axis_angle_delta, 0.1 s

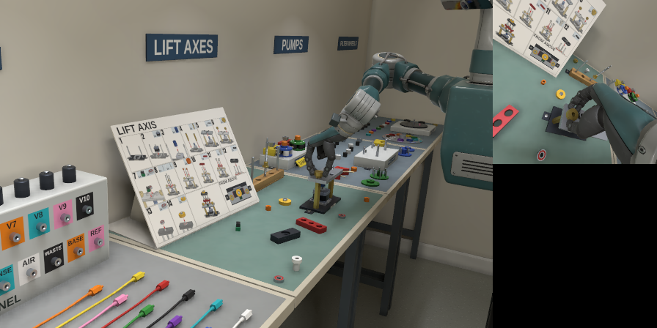R 433 -35 118, -1 0 -100, 98 -21 -1, 21, tips 14 28 124, 25 63 126, 7 65 125, -10 42 56, -22 42 51. Base. Camera -11 1234 504, 45 -85 -27, -87 -48 5

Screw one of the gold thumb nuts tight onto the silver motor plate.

position: 0.0 -0.1 0.1; rotation: 0.00 0.01 1.00 10.0; gripper: 2.4; thumb: 0.0 -0.2 0.0; index: 0.0 0.2 0.0; middle: 0.0 0.3 0.0; ring: 0.0 0.0 0.0; little: 0.1 0.0 0.0
base: 0.0 0.0 0.0
